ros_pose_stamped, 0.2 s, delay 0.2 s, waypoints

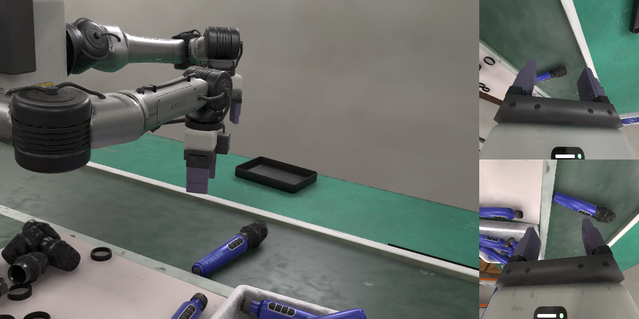R 453 113 191, 0 0 -100, -38 93 0, 72. L 325 379 233, 0 0 -100, 65 76 0, 72. Camera 985 -750 581, -44 84 -32, 87 48 7
right_pose: {position: {x: 0.4531, y: 0.1130, z: 0.1914}, orientation: {x: 0.192, y: -0.981, z: 0.001, w: 0.002}}
right_gripper: {position: 0.0721}
left_pose: {position: {x: 0.3254, y: 0.3788, z: 0.2333}, orientation: {x: -0.349, y: -0.937, z: 0.000, w: 0.001}}
left_gripper: {position: 0.0719}

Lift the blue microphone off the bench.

right_pose: {position: {x: 0.4614, y: 0.1363, z: 0.1518}, orientation: {x: 0.398, y: -0.918, z: 0.001, w: -0.002}}
right_gripper: {position: 0.0720}
left_pose: {position: {x: 0.3257, y: 0.3784, z: 0.2335}, orientation: {x: -0.645, y: -0.764, z: 0.000, w: 0.001}}
left_gripper: {position: 0.0720}
